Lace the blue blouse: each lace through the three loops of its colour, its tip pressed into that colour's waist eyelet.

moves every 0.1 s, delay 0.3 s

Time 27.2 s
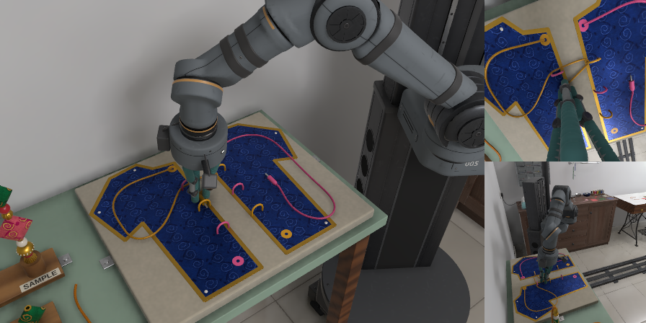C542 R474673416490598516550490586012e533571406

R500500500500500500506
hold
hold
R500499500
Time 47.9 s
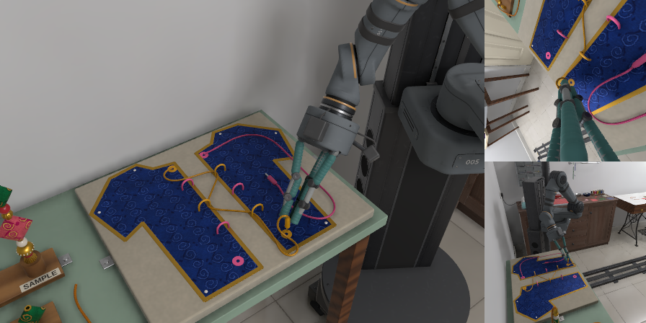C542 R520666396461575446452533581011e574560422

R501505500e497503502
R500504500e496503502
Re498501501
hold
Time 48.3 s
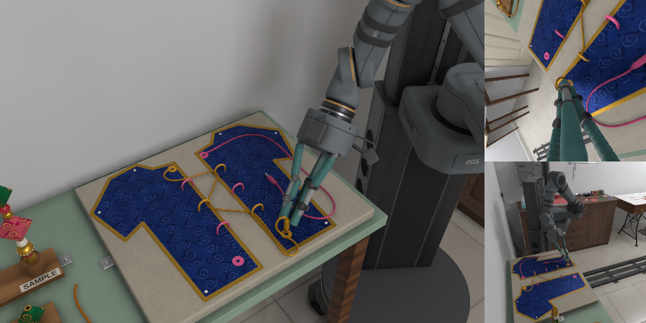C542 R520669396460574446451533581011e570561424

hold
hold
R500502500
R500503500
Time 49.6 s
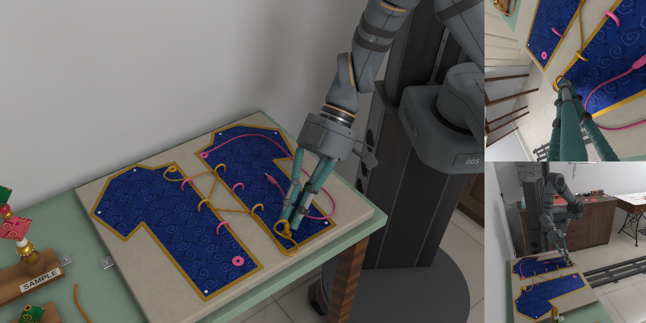C542 R520670396460574446451533581011e569562425

R500500499501500500506
R499498499505500496500
R499496498511499492500
R498494497515499489500
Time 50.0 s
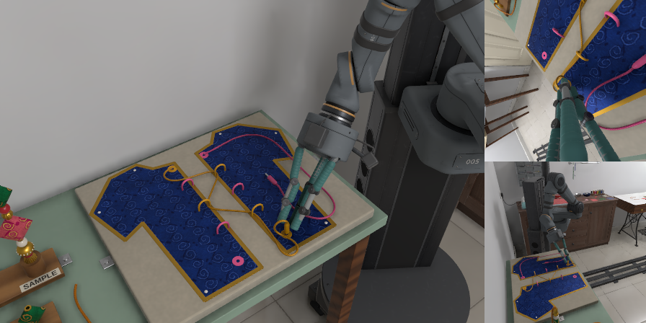C542 R520670396460574446451533581018e569562424

R499494497517500487500
R498494498517501487500
R497495497517501487500
R497496496516500487500
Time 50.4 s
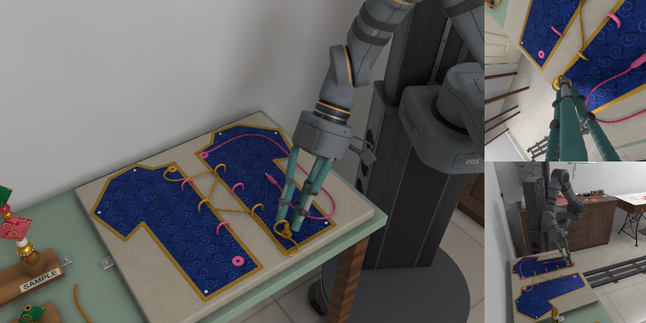C542 R519668395471587460454524585023e570553412

R497496497516500488500
R499497498515500489500
R500498499513500491500
R499499500508501494500
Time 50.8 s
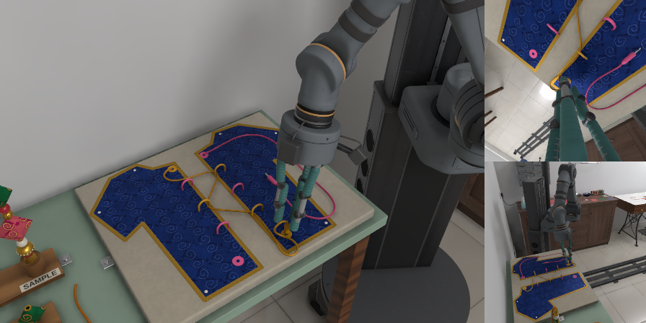C542 R518666393486597480457512590023e566550405

R499499500504501497500
hold
hold
hold
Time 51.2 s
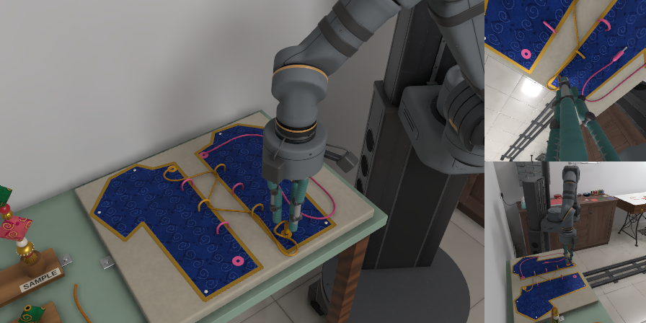C542 R517665393500600499459501591023e561552399

hold
R501501499
R501502499500500500476
hold
hold
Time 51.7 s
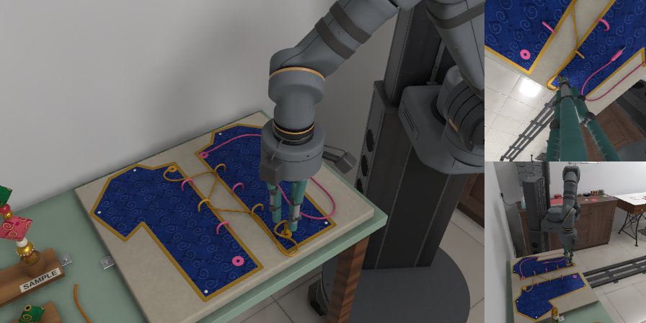C542 R517665393500600500459500591023e561552399

hold
hold
hold
hold
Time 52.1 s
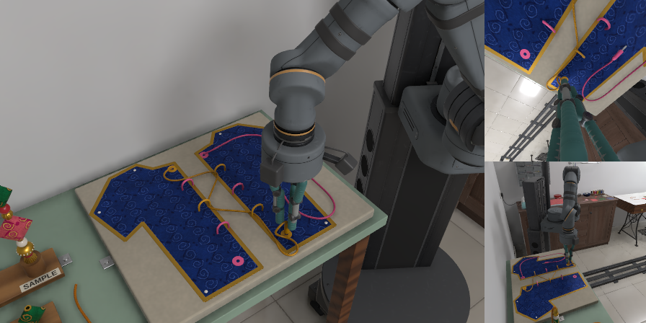C542 R518665393500600500459500591010e561552399

hold
hold
R500501500
R500504500
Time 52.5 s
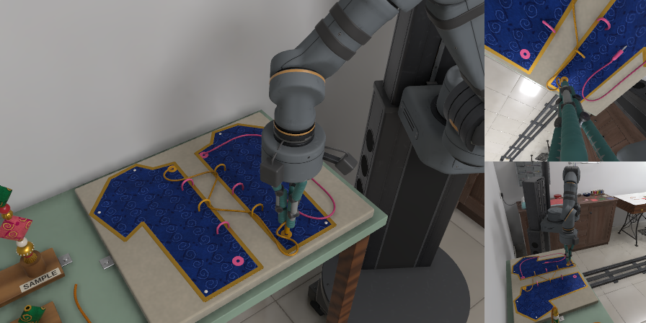C542 R518665393500600500459500591004e561552399

R500506499
R500509499
R500511499
R501512500
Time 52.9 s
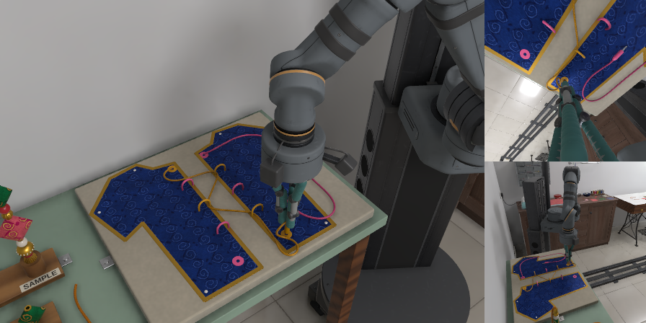C542 R518666393500600500459500591003e560553398

R501511500
R502511500
hold
R502512500
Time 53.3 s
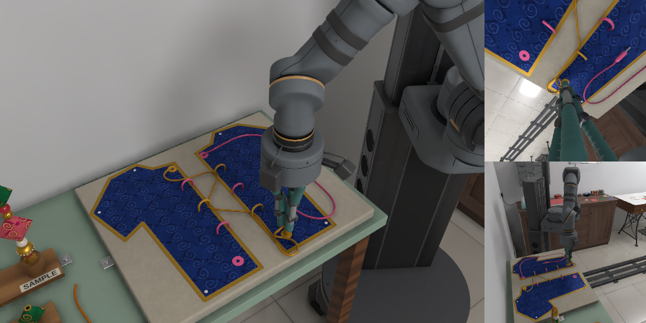C542 R517668392499600500459500591003e559553398

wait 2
R502509500
R502506500501500499518
R502499500
R502491499500500499523
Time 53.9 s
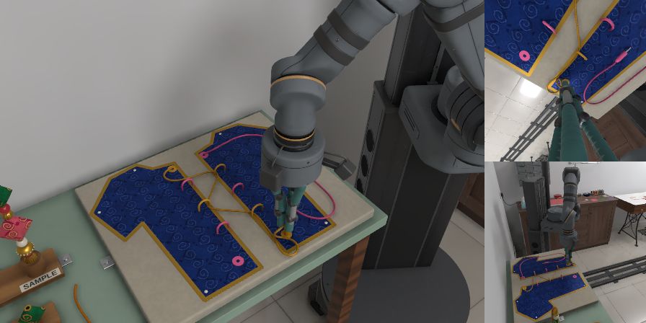C542 R517668392499600500459500591003e559553398

R501480501500502500500
R500475504499505500500
R499480510499513499500
R498488516498522498500
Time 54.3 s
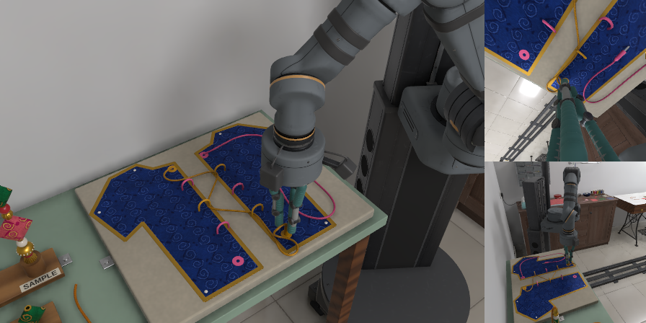C542 R518665392500600500459500591024e562552399

R499496521498529497500
R499501524498534497500
R499503525498536496500
R498504525498536496500
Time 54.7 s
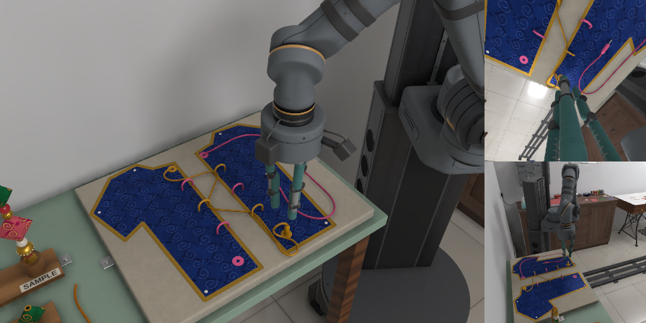C542 R517658398501600498483502598030e564550403

R498504525499535496500
R499503526499535495500
R499503525500535495500
R499504525500535495500
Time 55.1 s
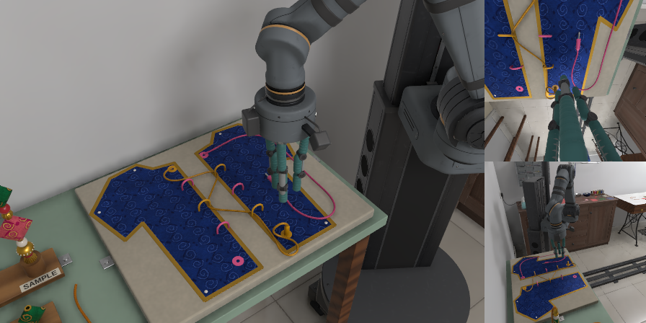C542 R517659407504600494529505595030e561550408

R498505525500535494500
R498505526500535494500
R499507525500534494500
R499507522501531494500
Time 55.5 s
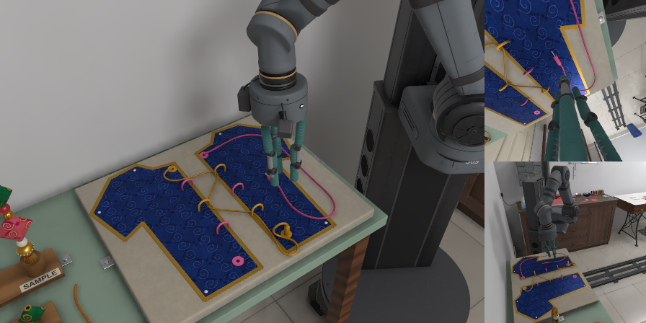C542 R516660420507599489579501562030e555552417

R499506516501523495500
R499504510501514497500
R500503505500507499500
hold
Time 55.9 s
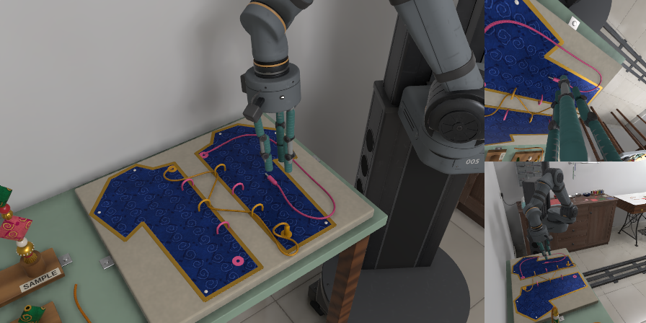C542 R515663430510598485598493518030e550555424

hold
R500500500501500500500
hold
hold
